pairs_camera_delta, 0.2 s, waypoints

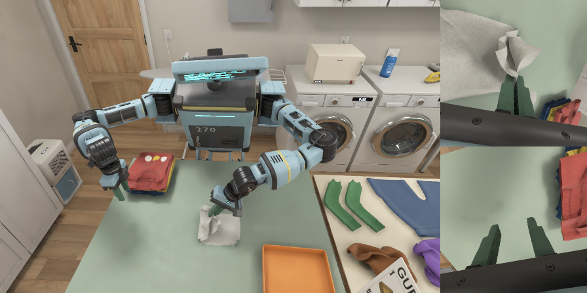R -363 174 936, 10 79 61, 7 -62 78, 40. L -29 257 942, -55 69 47, -84 -47 -28, 2. Base. Camera 869, -1 -78 -62

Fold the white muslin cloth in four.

R: position x=+0 y=+0 z=+0 | L: position x=+22 y=+8 z=+4 rotation rx=+1.1 ry=-3.7 rz=+4.6 grip=-2 | base forward=+0 left=+0 turn_left=+0.0
